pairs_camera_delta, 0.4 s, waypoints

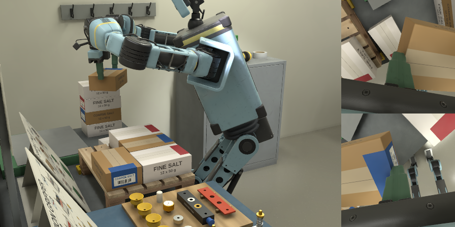R -257 -210 1769, -2 98 19, 18 -19 96, 0. L -289 -154 1589, 3 91 41, 17 -41 90, 0. Base. Camera 1453, -1 -95 -31

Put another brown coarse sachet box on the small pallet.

R: position x=+1 y=-1 z=-8 rotation rx=-1.6 ry=-0.3 rz=+0.6 | L: position x=+2 y=-5 z=+7 rotation rx=+2.0 ry=+0.8 rz=+0.1 grip=+1 | base forward=+14 left=+1 turn_left=+2.9
